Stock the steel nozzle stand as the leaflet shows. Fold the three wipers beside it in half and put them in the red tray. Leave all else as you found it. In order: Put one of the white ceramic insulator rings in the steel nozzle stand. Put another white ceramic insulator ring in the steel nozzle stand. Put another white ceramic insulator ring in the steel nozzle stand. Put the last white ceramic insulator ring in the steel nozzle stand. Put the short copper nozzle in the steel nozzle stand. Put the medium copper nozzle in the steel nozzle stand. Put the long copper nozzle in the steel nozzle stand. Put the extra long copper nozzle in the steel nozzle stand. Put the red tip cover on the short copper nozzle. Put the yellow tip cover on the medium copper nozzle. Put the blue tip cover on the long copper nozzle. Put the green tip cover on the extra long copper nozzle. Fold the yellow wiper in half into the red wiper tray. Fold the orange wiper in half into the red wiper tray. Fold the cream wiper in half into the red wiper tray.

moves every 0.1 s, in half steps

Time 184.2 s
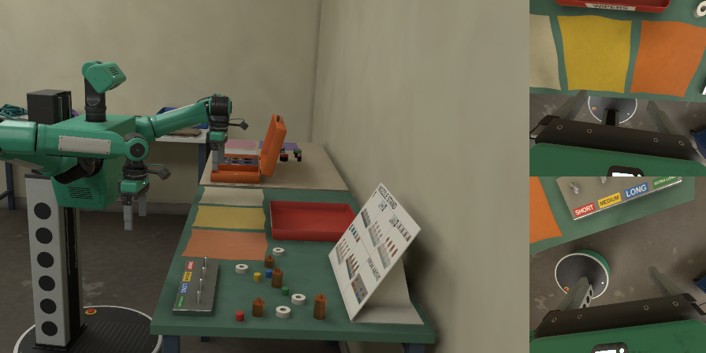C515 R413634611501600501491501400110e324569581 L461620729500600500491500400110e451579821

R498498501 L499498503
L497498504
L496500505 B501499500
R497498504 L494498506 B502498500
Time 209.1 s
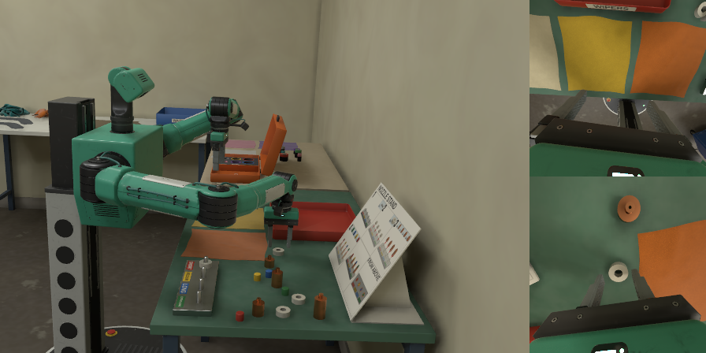C515 R518672668500600500400500498047e471611586 L462620729499600500491500400110e463583820

R496534500
R497528499
R497514499
hold
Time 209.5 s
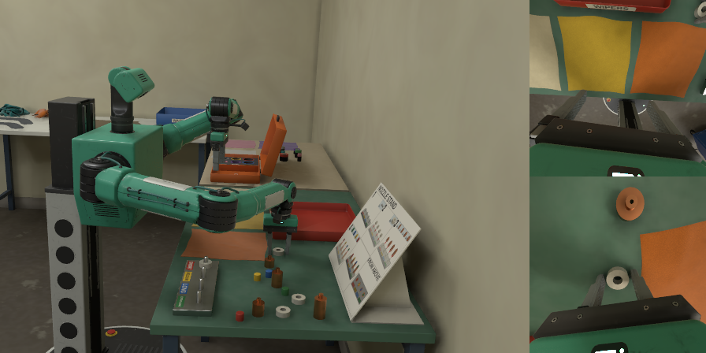C515 R518677668500600500400500498047e471614586 L462621729499600500491500400110e463583820

hold
R499498498500500500460
R499498498500500500460
R499498498500500500462
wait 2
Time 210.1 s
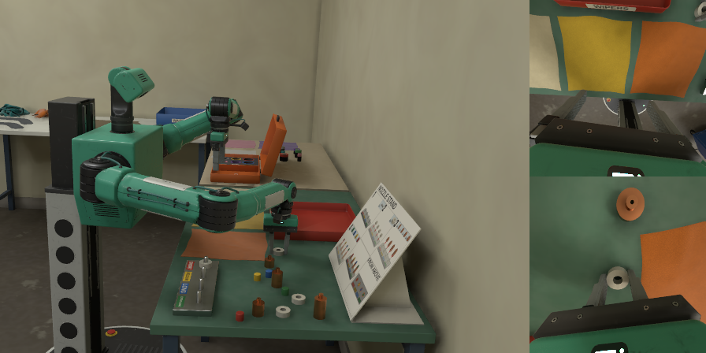C515 R518677668500600500400500498037e471614586 L462621729499600500491500400110e463583820

hold
R497482499
R497468499
R496458497
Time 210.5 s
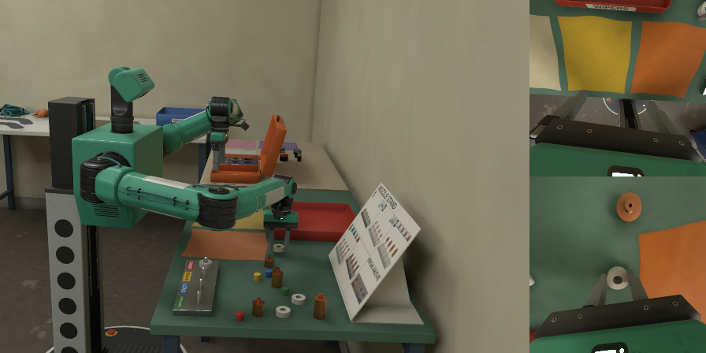C515 R518672668500600500400500498037e471612586 L462621729499600500491500400110e463583820

R494456497
R493450495
R491448491
R483450482e490468483
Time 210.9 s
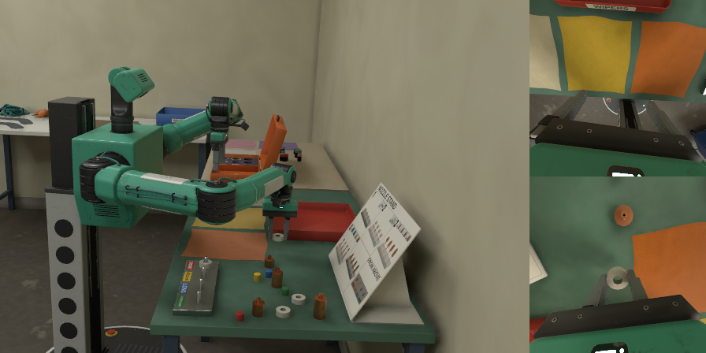C515 R516662666500600500400500498037e470607584 L462621729499600500491500400110e463583820

R473456472e483470470
R461472460e477486458
R455486452e470498450
R450496448
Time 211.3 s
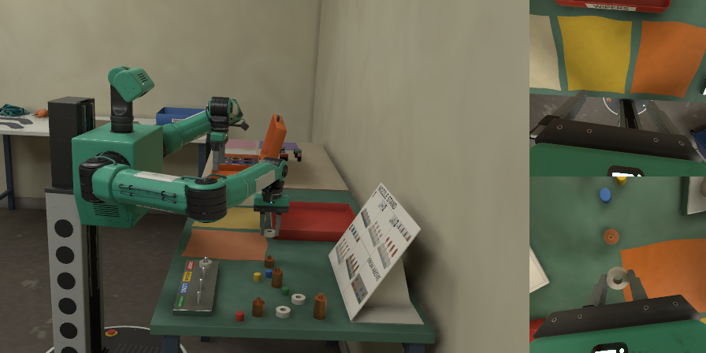C515 R508657657500600500400500498036e465603575 L462621729499600500491500400110e463583820

R447498447
R446496445
R445498443
R448500444
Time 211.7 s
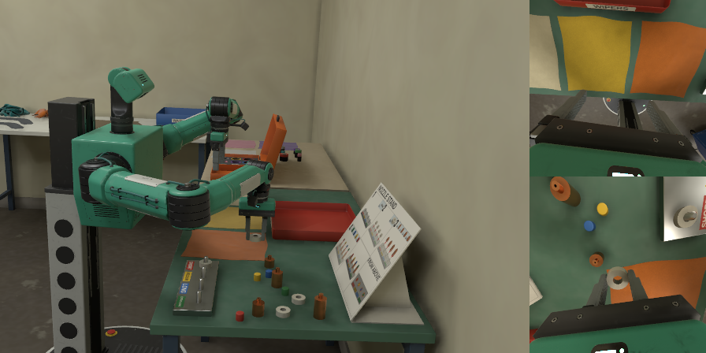C515 R497657645500600500400500498036e455604563 L462620729499600500491500400110e463583820

R446500445
R445498443
R445498443
R447498447
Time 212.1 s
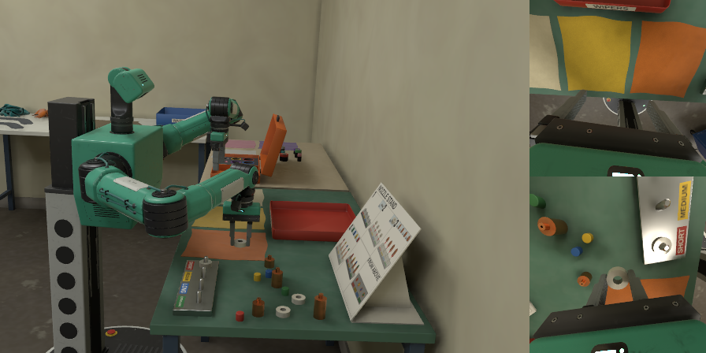C515 R486657633500600500400500498036e443605551 L462620729499600500491500400110e463583820

R450498448
R451498449e441500460
R452498451e436494460
R453500453
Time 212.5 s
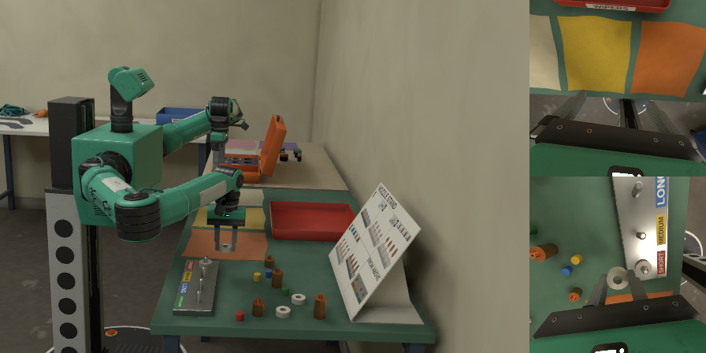C515 R476657621500600500400500498036e429604542 L462621729499600500491500400110e463583820

R455500456
R459500459
R462506461
R467512466
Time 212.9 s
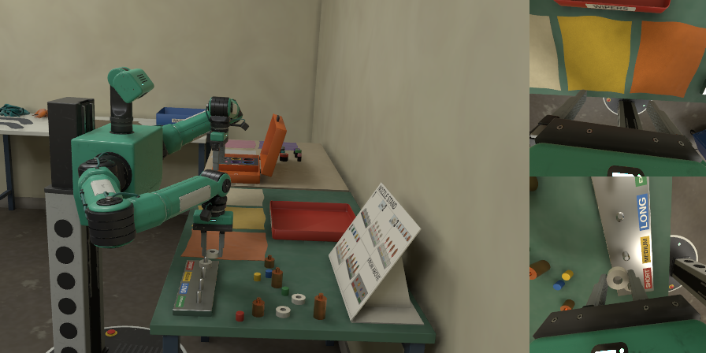C515 R467658612500600500400500498036e415606535 L462620729499600500491500400110e463583820

R470516471
R477520479
R481522486
R489514492
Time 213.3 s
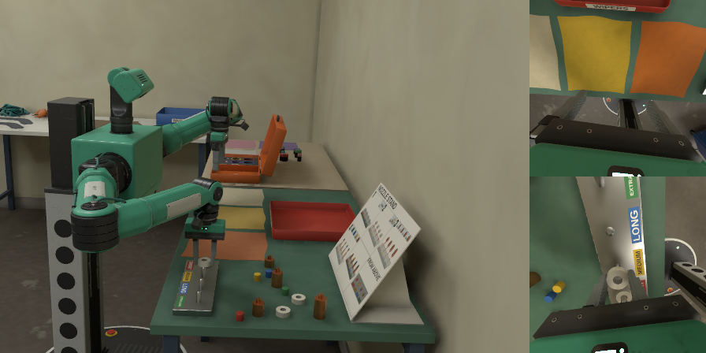C515 R463663608500600500400500498036e407608533 L462620729499600500491500400110e463583820

hold
hold
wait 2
R498506501
R497514499
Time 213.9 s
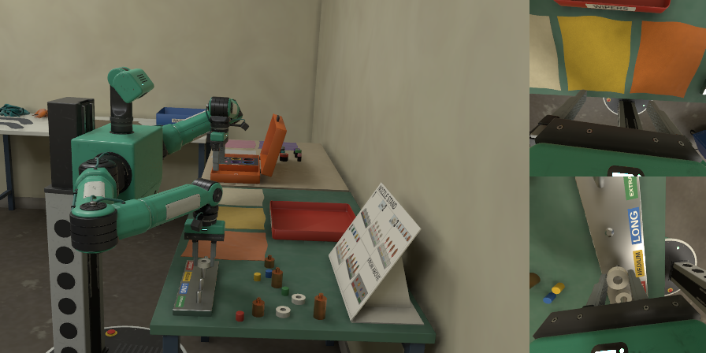C515 R463663608500600500400500498036e407609532 L462620729499600500491500400110e463583820

R497520499
R498522501
R498524501
R498524501
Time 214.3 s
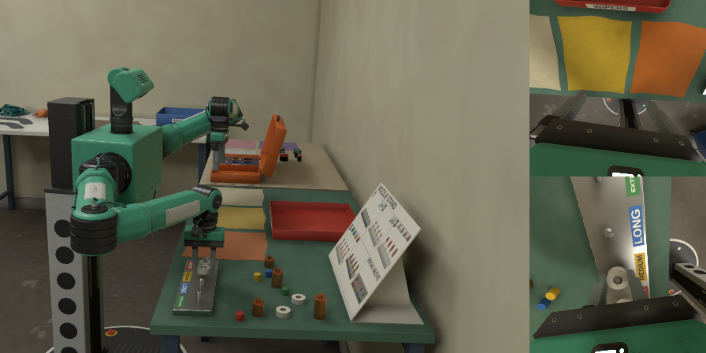C515 R463669607500600500400500498036e406610532 L462620729499600500491500400110e463583820

R498522501
R500516500
R498508501
hold
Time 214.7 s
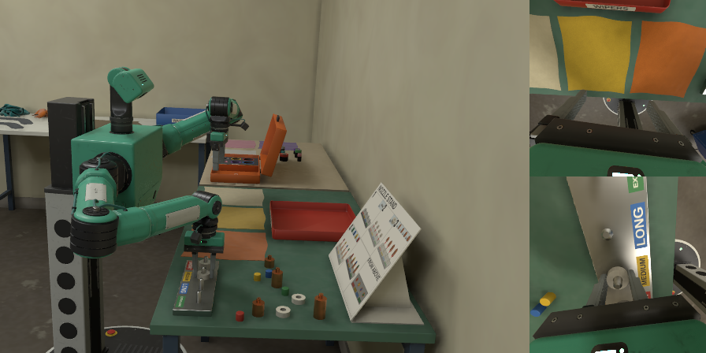C515 R463672607500600500400500498036e407611532 L462620729499600500491500400110e463583820

hold
R498502501500500500515
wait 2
R498502501
hold
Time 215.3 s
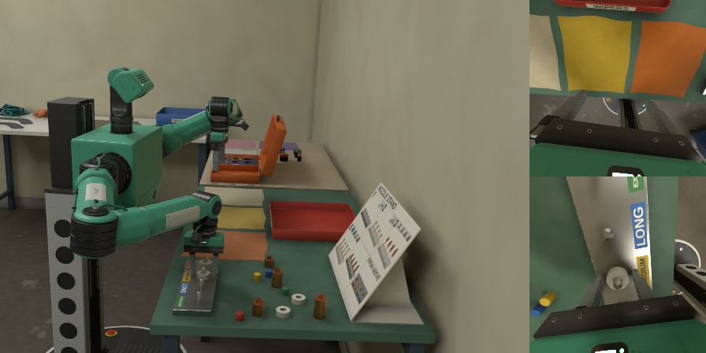C515 R463672607500600500400500498051e406611532 L462620729499600500491500400110e463583820

hold
R498488501
R498472501
R500458500
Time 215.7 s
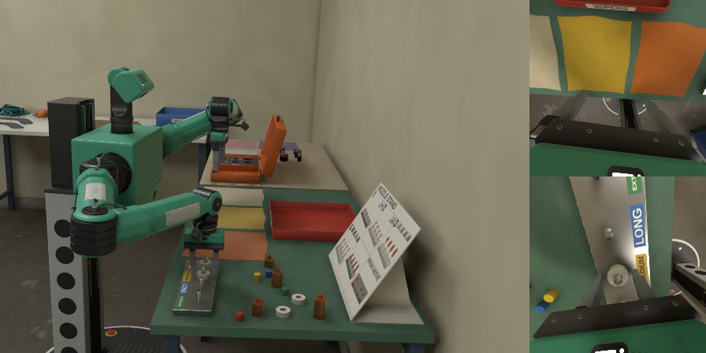C515 R463669607500600500400500498051e406611532 L462621729499600500491500400110e463583820

R500456500
R508452498
R516452496
R530458492
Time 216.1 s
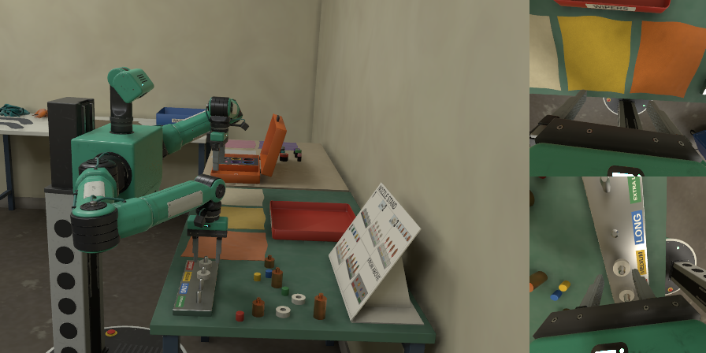C515 R466659606500600500400500498051e407608533 L462620729499600500491500400110e463583820

R543470487e522486506
R556482482e528488509
R562492479
R563498478
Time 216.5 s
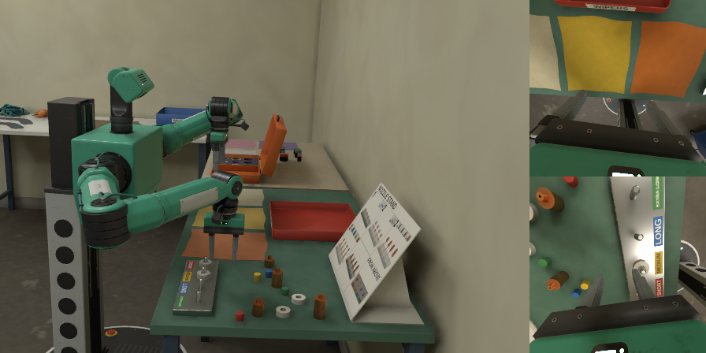C515 R478656602499600500400499498051e413606534 L462621729499600500491500400110e463583820

R566498479501500497503
R568498478
R568498478500500500500
R568498478
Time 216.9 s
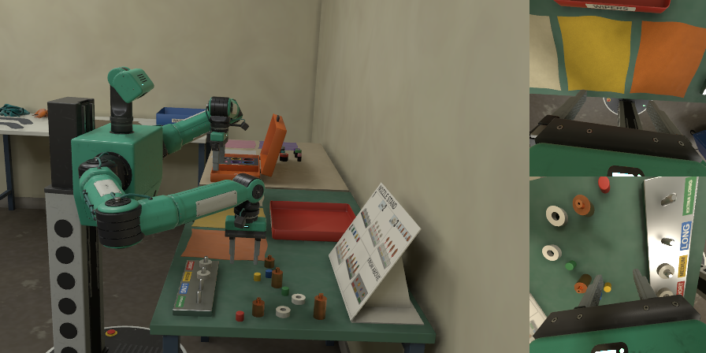C515 R493656597499600501400499498054e420607537 L462620729499600500491500400110e463583820

R569498480e540496519
R568498478e542490522
R568496478
R566496479
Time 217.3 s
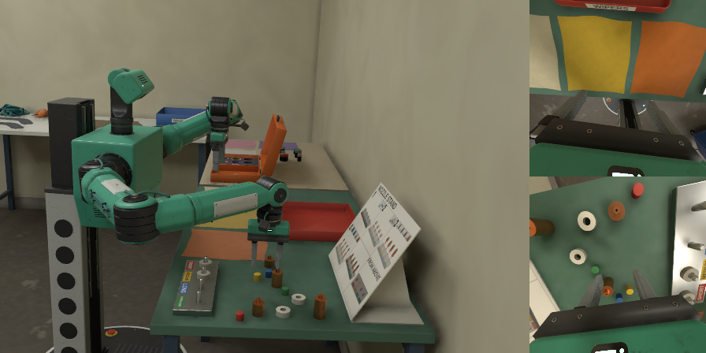C515 R507656593499600501400499498054e428606541 L462621729499600500491500400110e463584820

R563498478
R560500480499500498500
R556500482
R550506483
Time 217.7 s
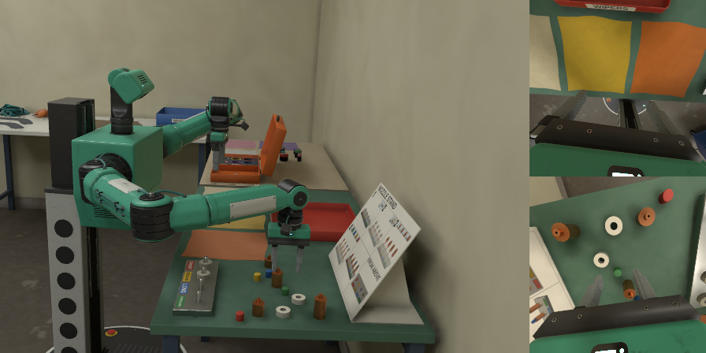C515 R522656588499600501400499498054e436606546 L462620729499600500491500400110e463583820

R545516486
R535524489
R524530494
R516532496
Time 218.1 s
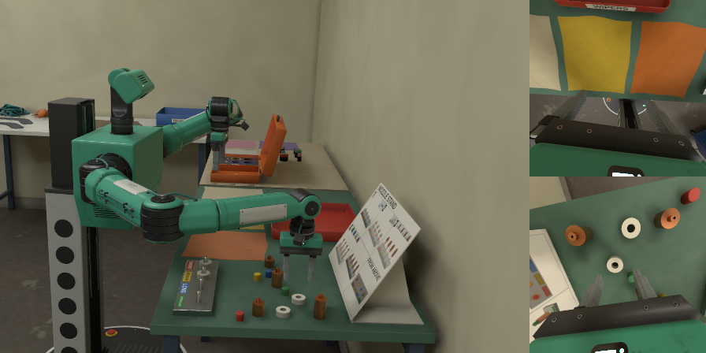C515 R529662586499600500400499498054e442608550 L462620729499600500491500400110e463583820

R508530498
R502518499
hold
hold
hold
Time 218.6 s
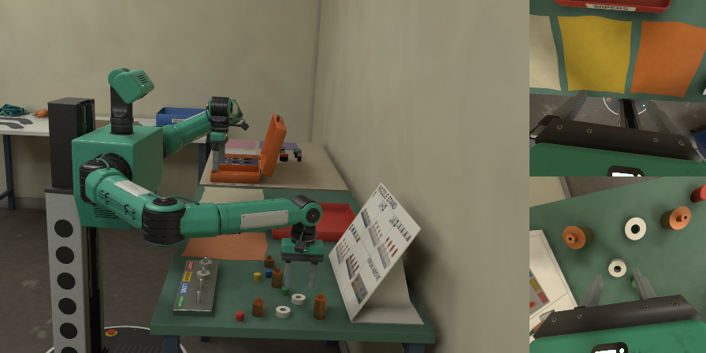C515 R530666586500600500400500498054e442610550 L462620729499600500491500400110e462583820

hold
R498508501e504496503 Le503494501
R498522501499500498495
R498532501
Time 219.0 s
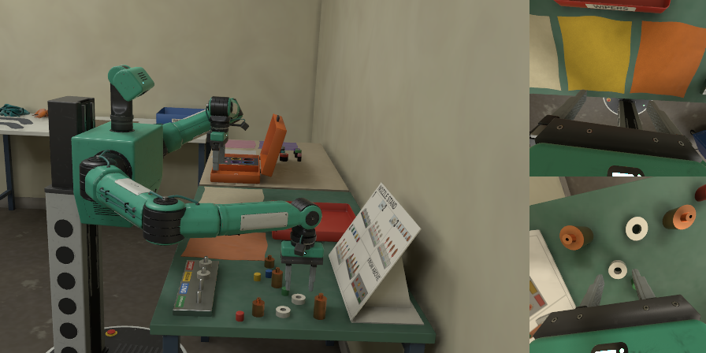C515 R530669586500600500400500498049e442609550 L461621729499600500491500400110e463582820

R498536501500500500495
R500532500
R498528501
R498512501
